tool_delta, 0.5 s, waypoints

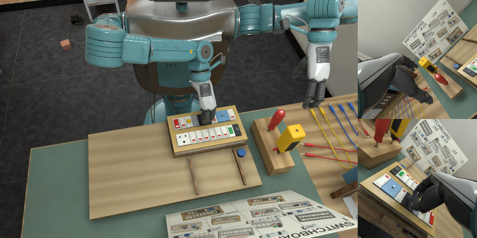R 94 746 471, 0 100 0, 19 0 -98, 21, tips 15 28 124, 21 64 125, 4 64 125. L 348 574 445, 0 100 0, -10 0 100, 90, tips 15 6 125, 21 -99 125, 4 -99 125. Camera 854, 0 86 52, 100 0 0

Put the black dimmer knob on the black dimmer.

R500500510500500500485t501510498i499493498m500497499 Lt500499500i500500500m500500500
